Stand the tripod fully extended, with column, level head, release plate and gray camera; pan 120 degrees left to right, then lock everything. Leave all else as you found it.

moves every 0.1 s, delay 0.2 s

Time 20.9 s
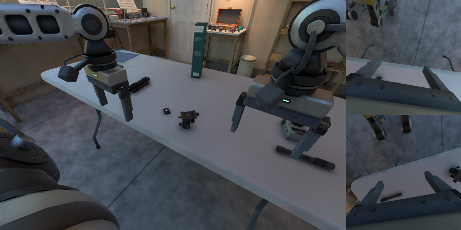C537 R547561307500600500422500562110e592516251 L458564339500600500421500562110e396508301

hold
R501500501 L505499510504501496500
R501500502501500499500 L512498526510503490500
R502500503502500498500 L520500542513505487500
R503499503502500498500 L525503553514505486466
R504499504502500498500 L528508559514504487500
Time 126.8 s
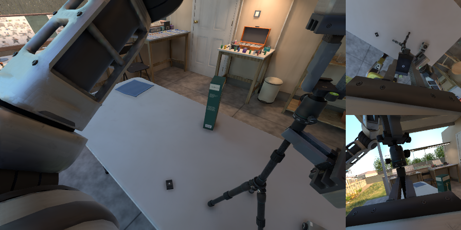C537 R558553308439471574577500563012e616554201 L560530305500600500589500455033e491494319

L500500500500553500500e503507503
L500500500500549500500
L500500500500541500500
L500500500500524500500
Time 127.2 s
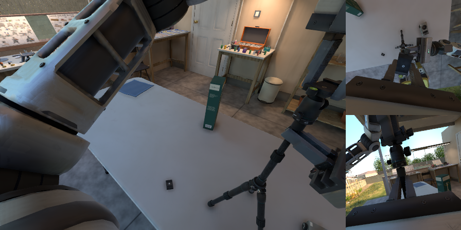C537 R558553308439471574577500563012e616554201 L560530305500600500530500405033e493498321

L500500500500509500540
L500500500500502500540
L500500500500500500540
L500501500500499500535
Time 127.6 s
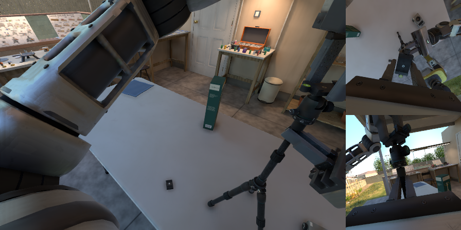C537 R558553308439471574577500563012e616554201 L560530305501600500499500400054e494500322

hold
hold
L500500500500497500500
L500500500500478500500e499493497
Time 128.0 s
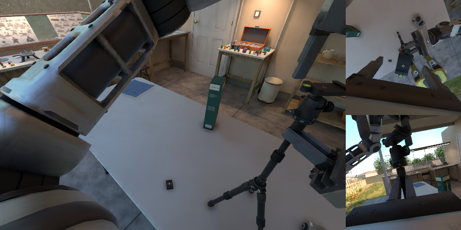C537 R558553308439471574577500563012e616554201 L560530305501600500500500400105e494500322

L500500500500457500500
L500499501500447500500
L501500501499446500500e497491496
L501500500499446500500
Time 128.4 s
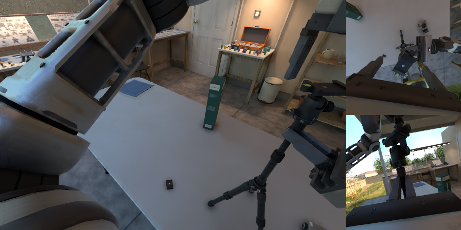C537 R558553308440471574577500563012e616553201 L559530305500600500541500409105e493498321

L500500500500446500500
L500500500500446500500e497490495
L500500500500446500500
L500500500500446500500e497489494
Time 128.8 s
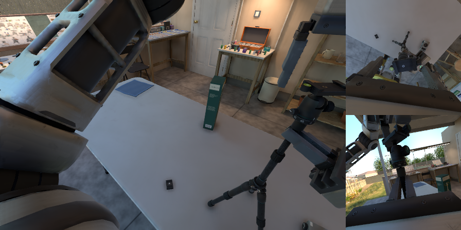C537 R558553308439471574577500563012e616553201 L560530305500600500594500467105e491495320

L500500500499446500500
L500500500499446500500e497490493
L500500500500446501500
L501500500500446500500e498489492
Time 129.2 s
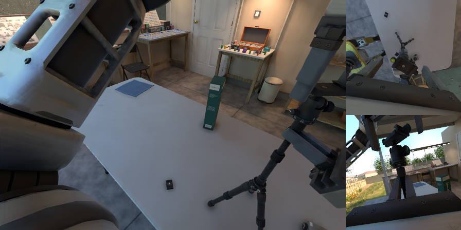C537 R558553308439471574577500563012e616553201 L560530305501600500589500545105e490490317

L501500500500447500500
L500500500500451500500
L500500500500458500460e498492493
L500500500500475500460
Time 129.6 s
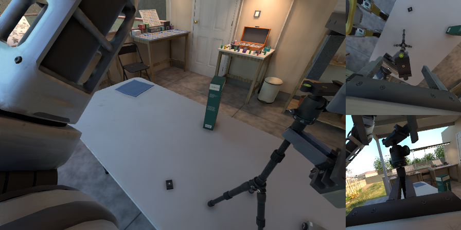C537 R558553308439471574577500563012e616554201 L560530305500600500530500595105e489486314

L500500500500492500460
hold
hold
L500500500499500500460
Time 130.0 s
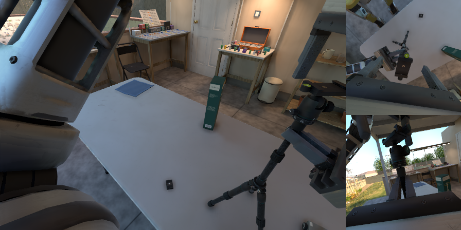C537 R558553308439471574577500563012e616554201 L560530305500600500500500600096e488484312

L500500500500500500464
L500500500500500500500
L500500500
hold
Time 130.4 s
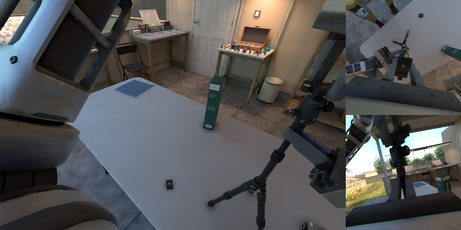C537 R558553308439471574577500563012e616554201 L560530305500600500500500600033e488484312

L500500500500504500494
L500500500500522500500e501503503
L500500500500542500500
L500500500500552500500e502510508
L500500500500554500500
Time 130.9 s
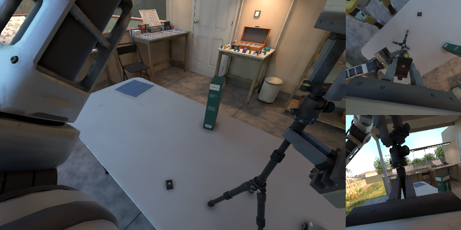C537 R558553308439471574577500563012e616554201 L560530305500600500514500599033e488485313

L500500500500555500500e503510507
L500500500500554500500
L500500500500554500500e503509506
L500500500500554500500
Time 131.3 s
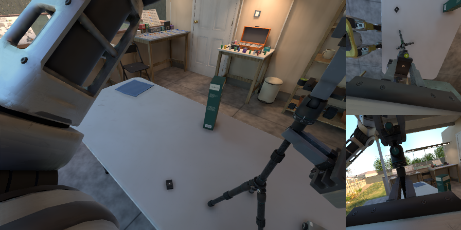C537 R558553308439471574577500563012e616554201 L560530305500600500580500559033e490489316

L500500500500554500500e503509505
L500500500500554500500
L500500500500555500500e503508504
L500500500500555500500
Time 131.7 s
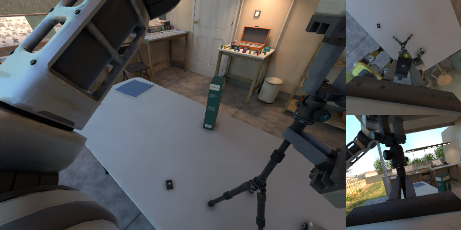C537 R558553308439471574577500563012e616554201 L560530305500600500599500483033e491493319

L500500500500554500500
L500500500500552500500e503507503
L500500500500548500500
L500500500500542500500
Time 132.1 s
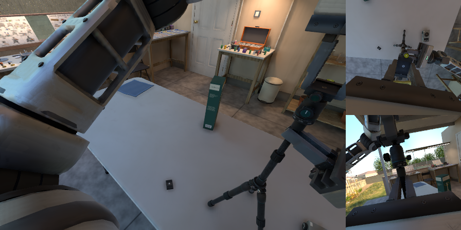C537 R558553308439471574577500563012e616554201 L560530305500600500556500417033e493498321

L500500500500525500500
L500500500500509500540
L500500500500502500540
L500500500500500500540
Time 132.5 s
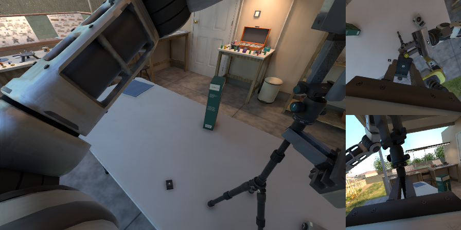C537 R558553308439471574577500563012e616554201 L560531305500600500501500400033e494500322

L500500500500499500540
L500500500500499500540
L500500500500500500540
L500500500500500500540
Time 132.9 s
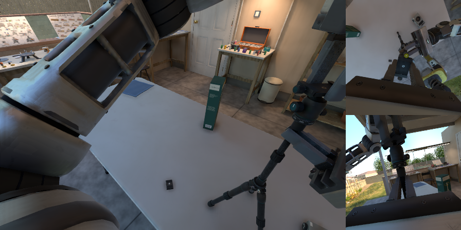C537 R558553308439471574577500563012e616554201 L560531305500600500500500400033e494500322

L500500500500500500531
hold
hold
hold
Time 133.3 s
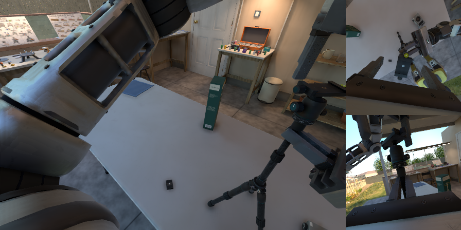C537 R558553308439471574577500563012e616554201 L560530305500600500500500400104e494500322

hold
L501500501500478500500e498494497
L501500501499455500500
L500500500499446500500e496491497
L500500500500446500500
L500500500500446500500e497490496
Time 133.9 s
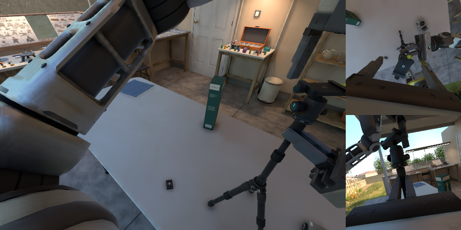C537 R558552308440471574577500563012e616553201 L560530305500600500532500405104e493498321

L500500500500446500500
L500500500500445500500e497490495
L500500500500445500500
L500500500500446500500e497490494
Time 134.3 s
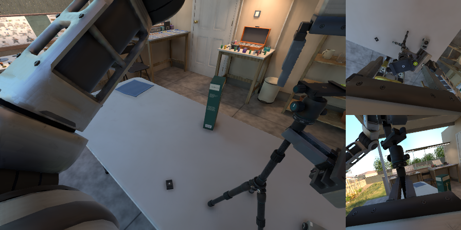C537 R558553308440471574577500563012e616554201 L560530305501600500590500457104e491495320

L500500500499446500500
L501500500499446500500e497490493
L500500500500446500500
L500500500500446500500
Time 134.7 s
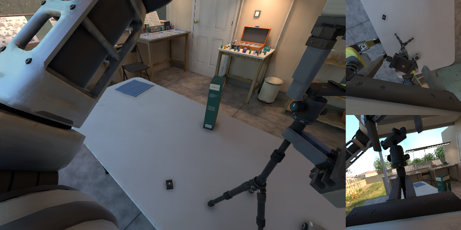C537 R558552308439471574577500563012e616553201 L560530305500600500593500536104e490491317

L500500500500447500500e498490492
L501500500499452500500
L500499500500459500460e498491492
L500500501500475500460
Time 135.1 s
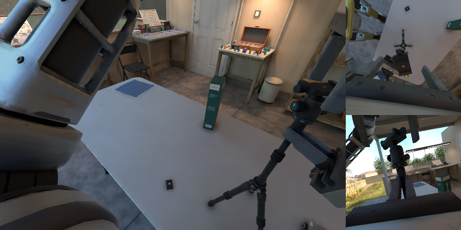C537 R558552308439471574577500563012e616553201 L560530305500600500538500592104e489486314

L500500500500491500460
L500500500500499500460
hold
hold
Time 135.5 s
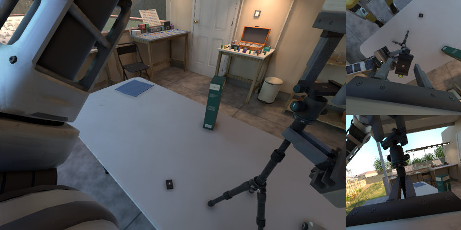C537 R558552308440471574577500563012e616553201 L560530305500600500500500600059e488484312

L500500500500504500500
L500500500500523500500
L500500500500543500500e502508507
L500500500500552500500
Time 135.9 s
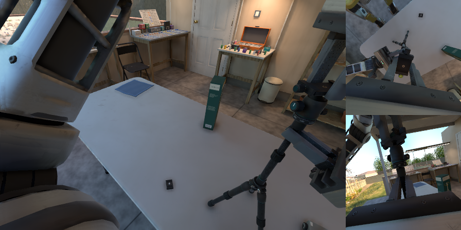C537 R558552308439471574577500563012e616553201 L560530305500600500502500600033e488484312

L500500500500554500500e503509507
L500500500500554500500
L500500500500554500500e504509507
L500500500500554500500
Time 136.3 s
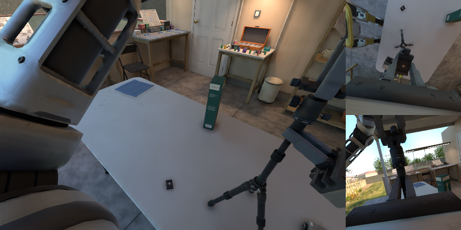C537 R558552308439471574577500563012e616553201 L560530305501600500567500574033e489488315

L500500500500554500500e504509505
L500500500500554500500
L500500500500554500500e504509504
L500500500500555500500
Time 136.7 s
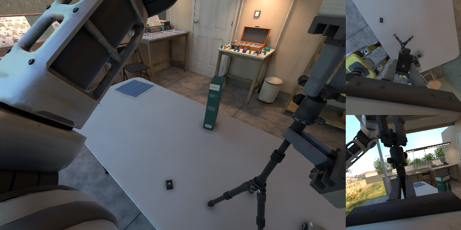C537 R558553308439471574577500563012e616554201 L560530305500600500600500503033e491492318

L500500500500555500500e503508504
L500500500500554500500
L500500500500552500500
L500500500500548500500e502506502
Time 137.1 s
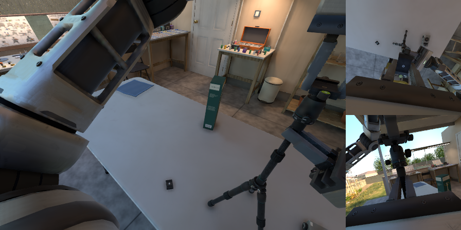C537 R558552308439471574577500563012e616553201 L560530305500600500571500430033e492496320

L500500500500542500500
L500500500500525500500
L500500500500509500540
L500500500500501500540
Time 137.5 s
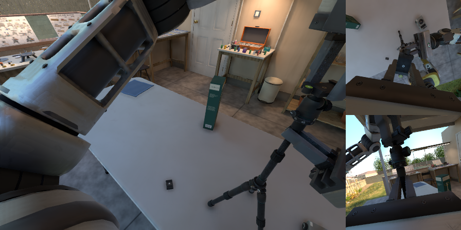C537 R558553308439471574577500563012e616553201 L560530305500600500508500400033e493499321

L500500500500500500540
L500500500500500500538
hold
hold
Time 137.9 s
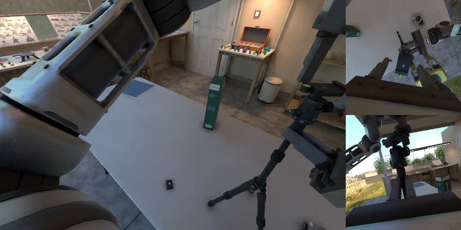C537 R558553308440471574577500563012e616553201 L560530305500600500500500400075e494500322

L500500500500496500500
L500500500500477500500
L501500500500457500500e497492497
L501500500500448500500
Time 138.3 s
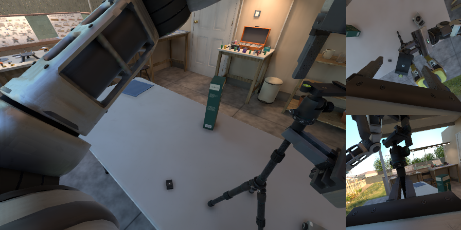C537 R558553308440471574577500563012e616553201 L560530305500600500502500400105e494500322

L500500500500446500500e496491497
L500500501500446500500
L500500501500446500500e496491496
L500500500500446500500
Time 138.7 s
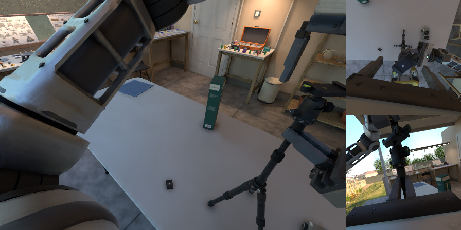C537 R558553308440471574577500563012e616554201 L560531305500600500566500425105e492497320

L500500500500446500500e496490495
L500500500499446500500
L500500500499445500500e496490494
L500500500500445500500
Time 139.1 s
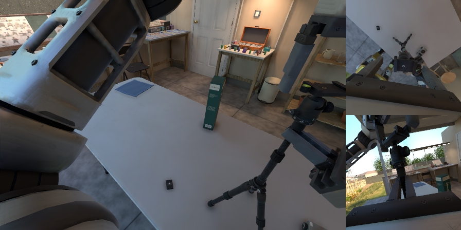C537 R558553308440471574577500563012e616554201 L560530305500600500600500496105e491493319

L500500500500446500500e497489493
L501500500500447500500
L500500500500447500500e498490492
L500501500500451500500
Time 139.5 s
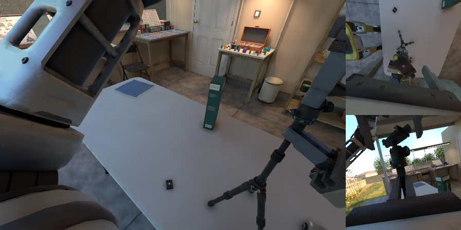C537 R558553308440471574577500563012e616553201 L560530305500600500571500570105e489489316

L500500500500459500460e498491493
L500500500499476500460
L500500500499491500460
L500500501500499500464
